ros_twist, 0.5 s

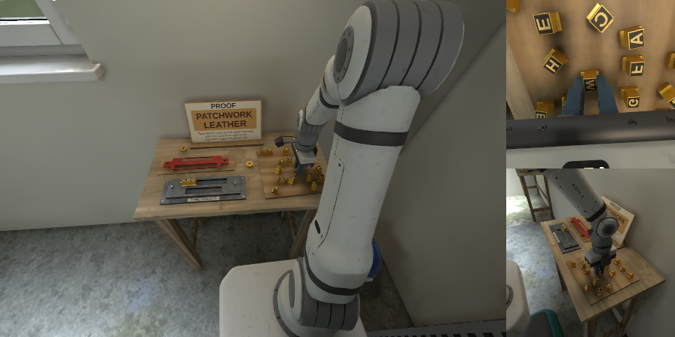R 473 -84 833, 0 0 -100, 100 2 0, 15. Camera 1 141 1419, 64 -7 -76, -11 -99 0

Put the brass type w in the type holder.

twist: {linear: {x: 0.000, y: 0.007, z: 0.071}, angular: {x: 0.00, y: 0.00, z: 0.00}}
gripper: {position: 0.000}
